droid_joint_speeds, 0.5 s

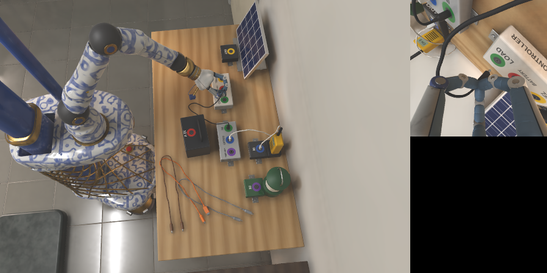R joints -25 34 -2 112 -104 35 24, 644 96 897, 75 -29 -59, 11 94 -33, 1, tips 0 -9 133, 6 3 130, -7 7 133. Torso joints 476. Base. Camera 519 -564 2034, 2 38 -93, 100 -10 -2

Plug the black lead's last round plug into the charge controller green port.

[0.01, 0.03, 0.00, 0.00, -0.03, -0.01, 0.03, 1.00, 0.000, 0.007, -0.007, -0.010, -0.007, -0.008, 0.011, -0.007, -0.010, 0.000, 0.000, 0.000, 0.000]
